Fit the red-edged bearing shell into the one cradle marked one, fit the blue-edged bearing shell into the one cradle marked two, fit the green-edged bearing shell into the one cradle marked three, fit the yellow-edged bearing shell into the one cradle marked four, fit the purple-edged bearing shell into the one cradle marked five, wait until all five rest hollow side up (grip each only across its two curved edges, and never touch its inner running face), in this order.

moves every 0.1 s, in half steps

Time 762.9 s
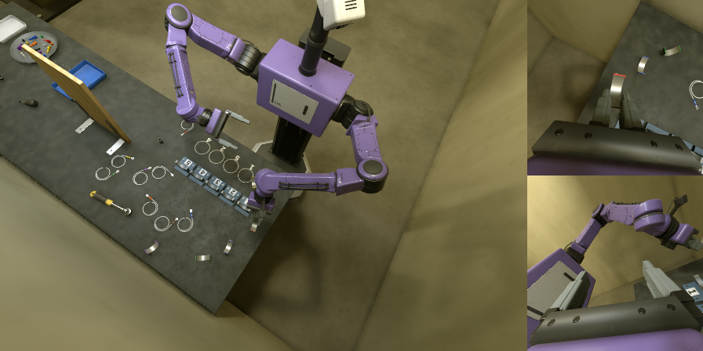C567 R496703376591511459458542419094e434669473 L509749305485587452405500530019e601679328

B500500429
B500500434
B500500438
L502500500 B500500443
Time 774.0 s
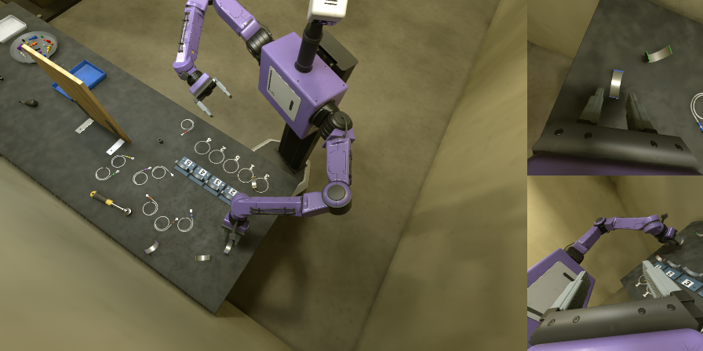C567 R475703405568511428431542441094e456669522 L488772287481587454408500538041e575691312

L493536481
L496528487
L497516492
hold
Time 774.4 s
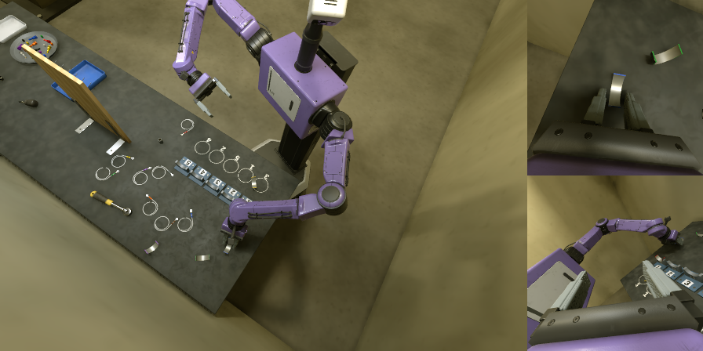C567 R475703405568511428431542441094e456669522 L487777284482587454408500538033e573694312

hold
L500500500500500500479
hold
hold
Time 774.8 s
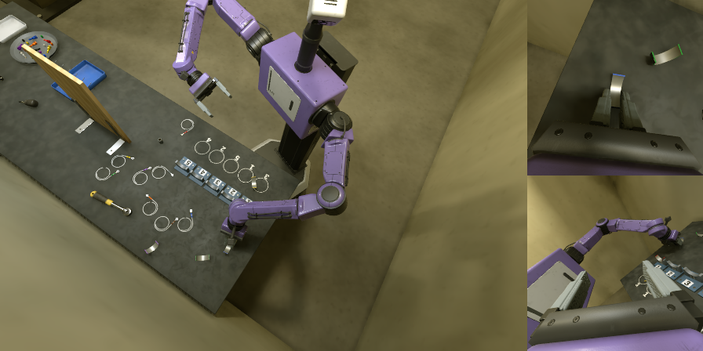C567 R475703405568511428431542441094e456669522 L486778284481587454408500538019e573694312

hold
L500500500500500500492
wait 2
L500478502
L501454504500502502500
L501438508500512502500
L502438514500522500500
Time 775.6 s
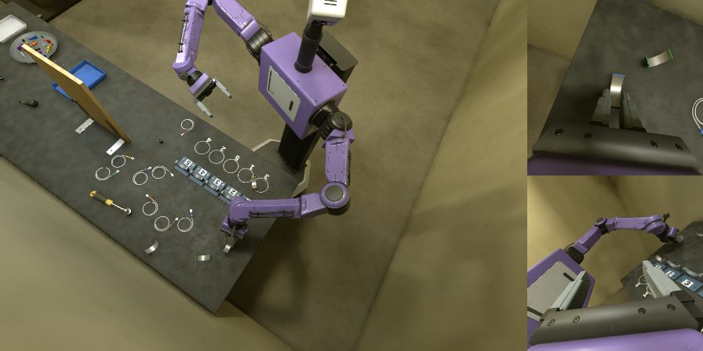C567 R475704405568511428431542441094e456669522 L486771285479587455409500540019e576691312

L499446518498532500500
L498458521498538500500
L498468523500542500500
L500472526500544500500
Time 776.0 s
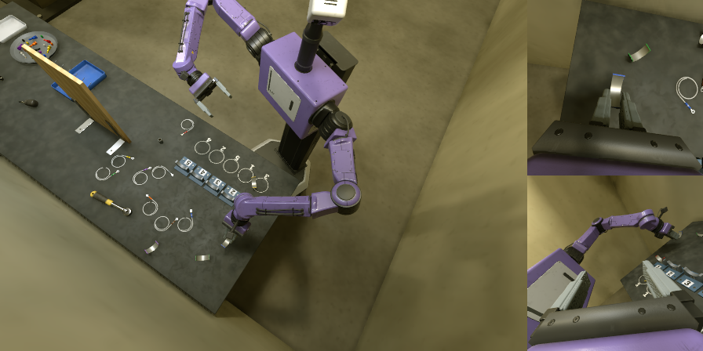C567 R475703405568511428431542441094e456669522 L486762289470586460420500560019e583689312

L501474528500542500500
L502476532500542500500
L502478534500542500500
L503482538500544500500
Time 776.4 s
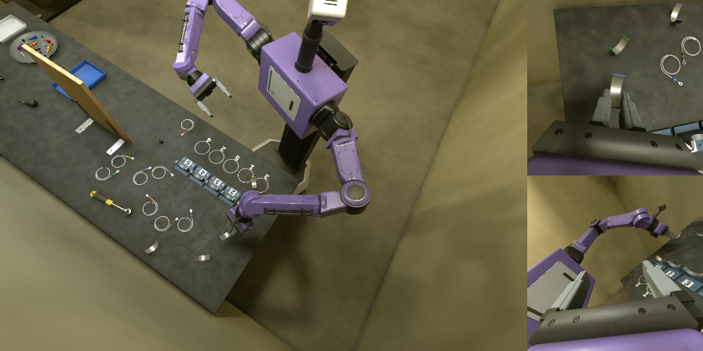C567 R475703405568511428431542441094e456669522 L486758295460586470440500580019e590688312

L505486538500542500500
L505488538500542500500
L503490540500542500500
L503492540500542500500
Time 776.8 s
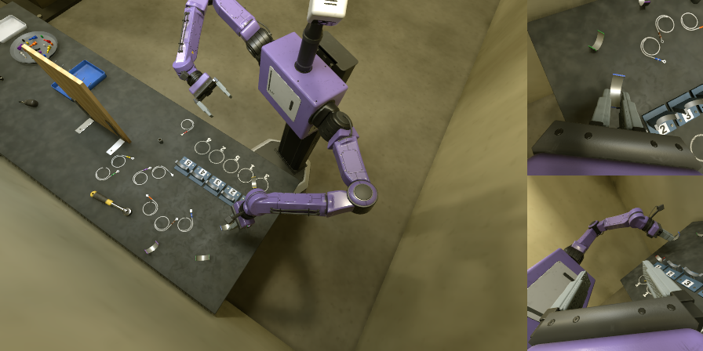C567 R475703405568511428431542441094e456669522 L487755302453586481464501593019e595688313

L505494542500544500500
L507496541500542500500
L506496544502542500500
L506498544502542500500
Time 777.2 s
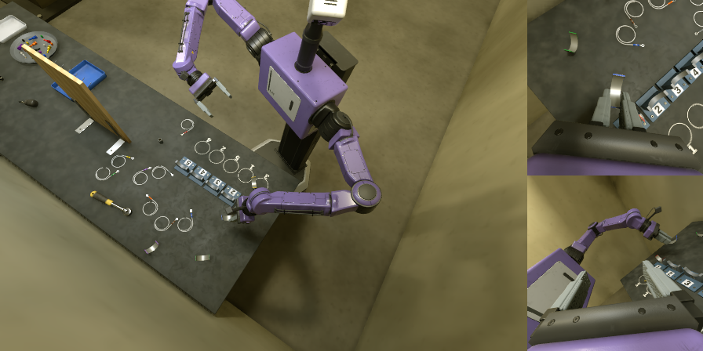C567 R475703405568511428431542441094e456669522 L488754309450586493488501599019e598689313

L505498542500544500500
L507500541500544500500
L508500543500542500500
L508500543500542500500
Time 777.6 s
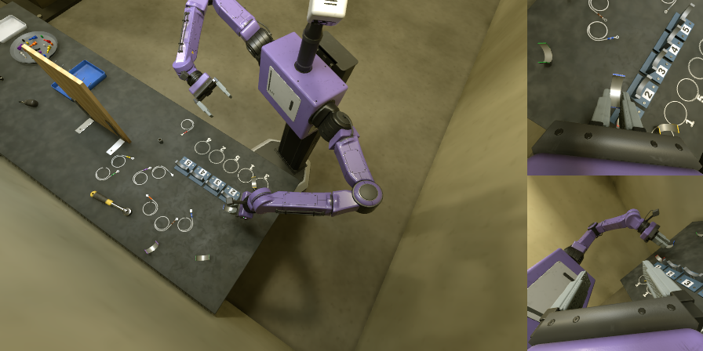C567 R475703405568511428431542441094e456669522 L489754318450586509519501598019e599689313

L506500544500542500500
L505502542500542500500
L505506540500540500500
L505510538502536500500
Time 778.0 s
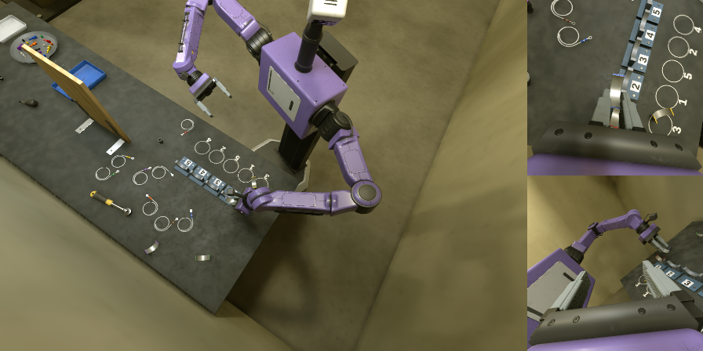C567 R475703405568511428431542441094e456669522 L490754325454586520542502591019e597689313

L500516535502526500500
L497522527500514500500
L497518517
hold
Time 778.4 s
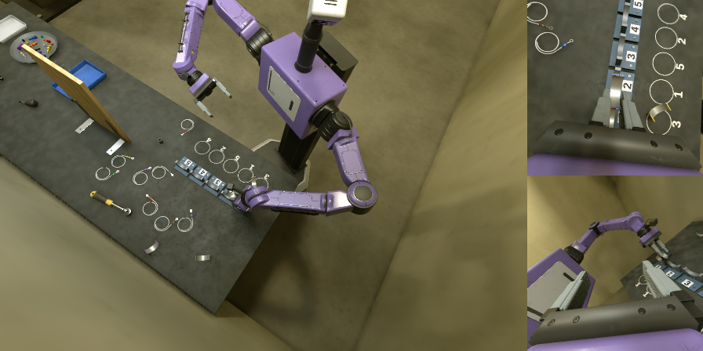C567 R475703405568511428431542441094e456669522 L490758331458586527555501583019e595690313

L500500502500500500500
hold
hold
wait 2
L489512506
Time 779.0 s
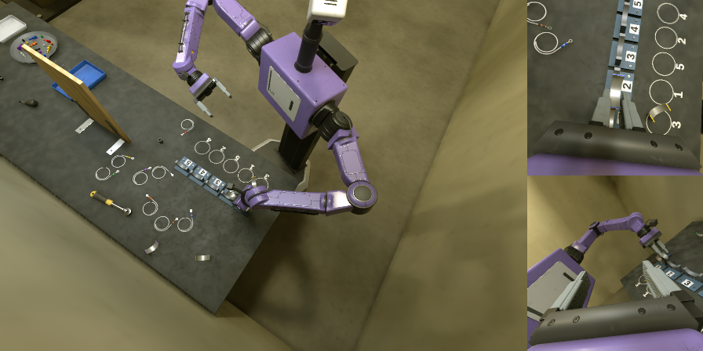C567 R475703405568511428431542441094e456669522 L490758331458586527555501583019e595690313

L478526514
L471538517500500498500
L474542517e463514496
L484540511
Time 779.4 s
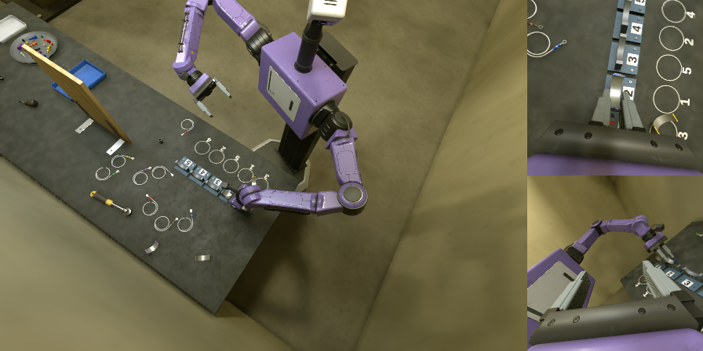C567 R475704405568511428431542441094e457669522 L485765334459587527556500583019e588691312

L493534505
L500524500
L502520500
hold
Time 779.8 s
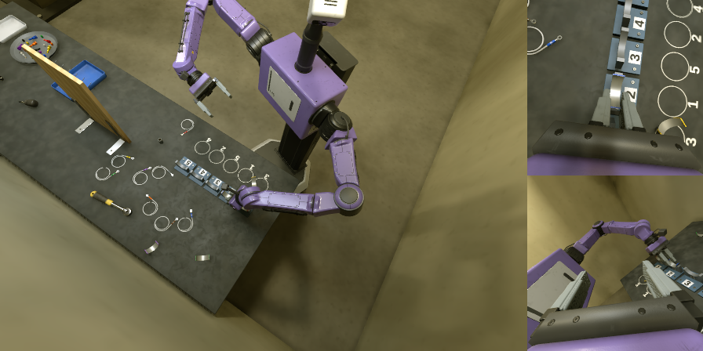C567 R475703405568511428431542441094e457669522 L485770335458587527555501583019e586693312

hold
L500502500
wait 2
L500502500500500500535
hold
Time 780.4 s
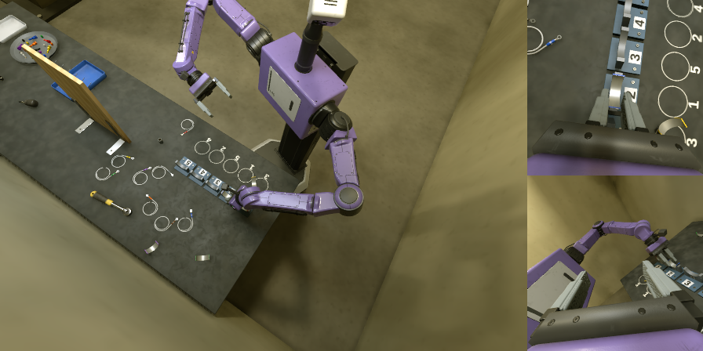C567 R475703405568511428431542441094e457669522 L485770335458587527555501583040e586693312

hold
hold
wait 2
L503478495
L507456484
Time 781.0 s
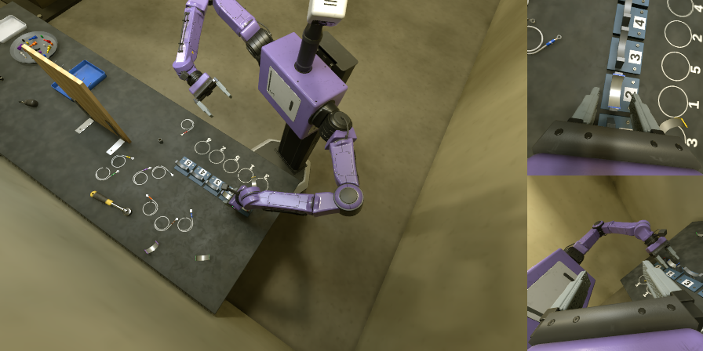C567 R475703405568511428431542441094e457669522 L485769334458587527555501583054e586693312

L505438459500492500500
L501434433500484500500
L490444404502474500500
L483458387502466500500
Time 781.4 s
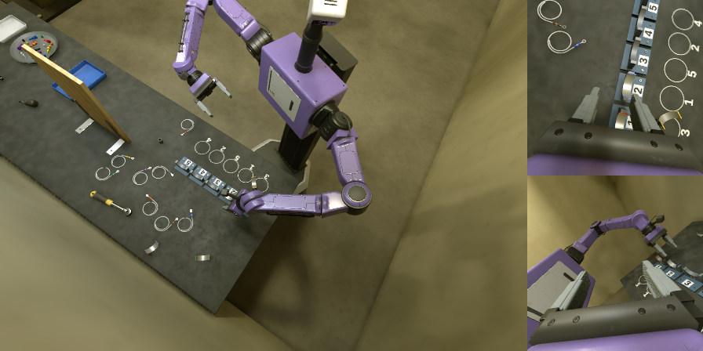C567 R475703405568511428431542441094e457669522 L485758323456587523548501588054e591690312

L475476379502462502500
L470488375500462502500
L468498376498462502500
L468504376498460500500
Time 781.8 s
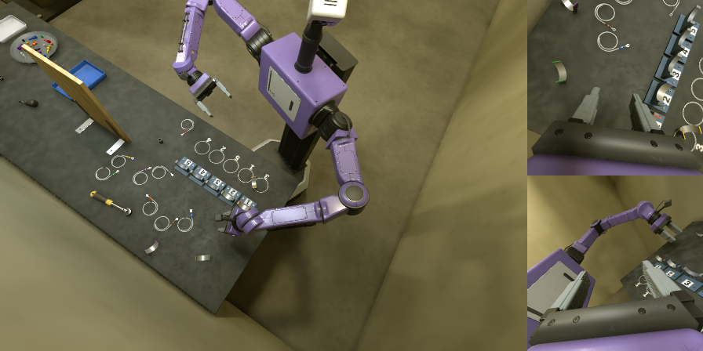C567 R475703405568511428431542441094e457669522 L480755300451586513525500597054e587690312

L465514378500460502500
L461526383500462502500
L460542397498464502500
L462554419498468500500
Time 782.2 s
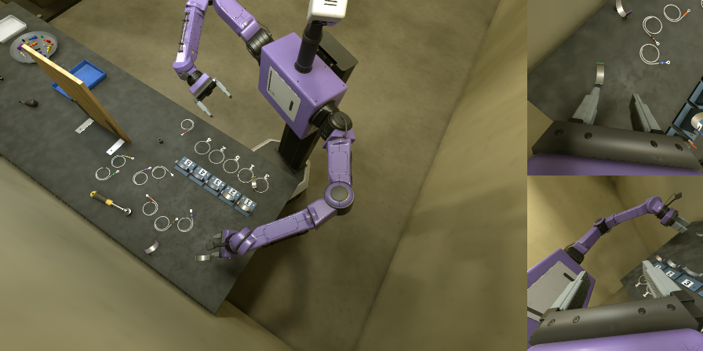C567 R475703405568511428431542441094e457669522 L473759278448586501501499600054e576692312

L469554451498480500500
L478546477498490500500
L486528492
hold
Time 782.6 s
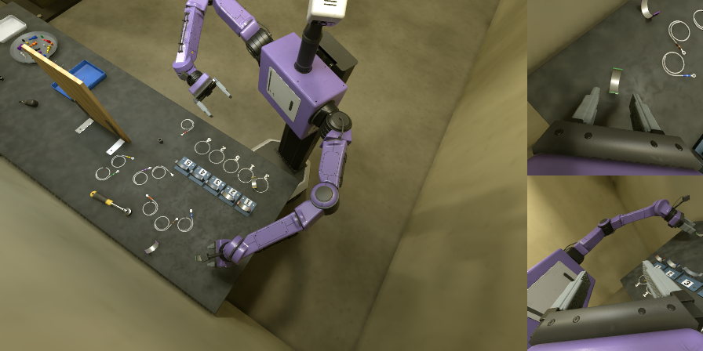C567 R475704405568511428431542441094e457669522 L469767272449586497492499600054e567697313

hold
hold
hold
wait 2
L492514499
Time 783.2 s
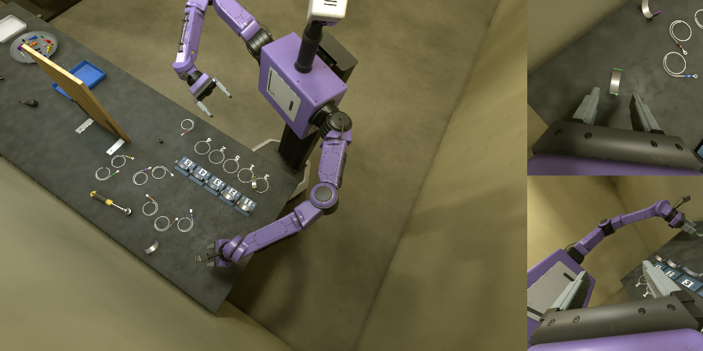C567 R475703405568511428431542441094e457669522 L468768272448586496492500600054e567697313

L484528499498500502487
L478540500
L478542500498500502490
L479536498
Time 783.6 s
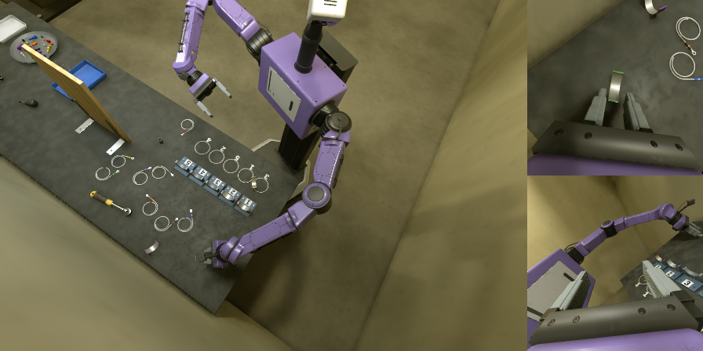C567 R475704405568511428431542441094e457669522 L465774271448585495492500600033e563701315

L484526499500500500500
L490516500
hold
hold
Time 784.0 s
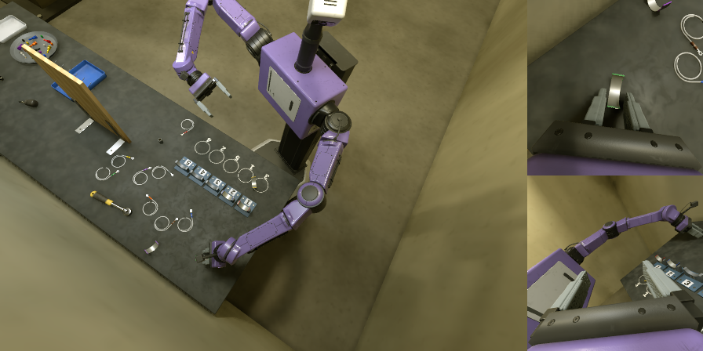C567 R475703405568511428431542441094e457669522 L462778271448585496492500600033e559704316

L500498500500498500480
hold
L500500500500500500500
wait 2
L502500500500500500492
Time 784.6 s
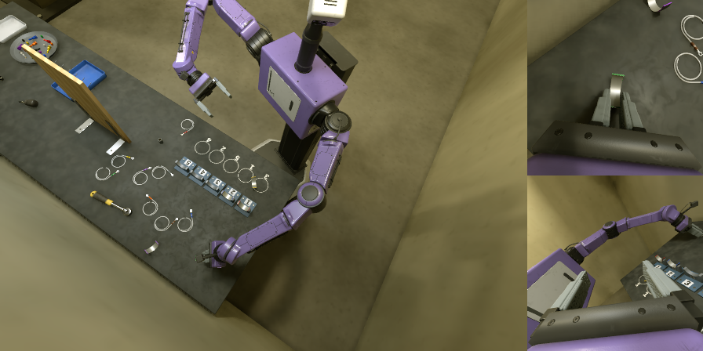C567 R475703405568511428431542441094e457669522 L462778271448585495492500600020e559704316

hold
hold
hold
L500478500
L501454504
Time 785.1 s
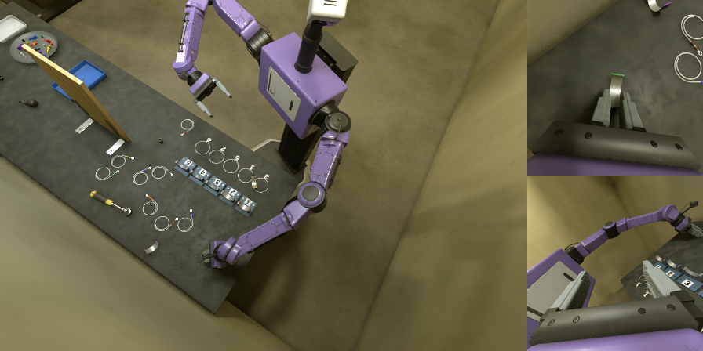C567 R475704405568511428431542441094e457669522 L463777271448585495491500600019e559704316

L501426518500506500500
L504412536500512500500
L509412563500522500500
L515424587500530500500
